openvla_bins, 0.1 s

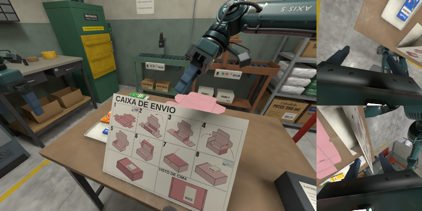R 66 -47 340, -55 81 21, -31 4 -95, 56. L -422 14 367, 0 83 55, 100 5 -6, 110. Base. Head 5 34. Camera 469, 0 -83 -56

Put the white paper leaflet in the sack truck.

123 139 134 127 128 128 101 128 128 128 128 128 128 255 128 128 128 128 128
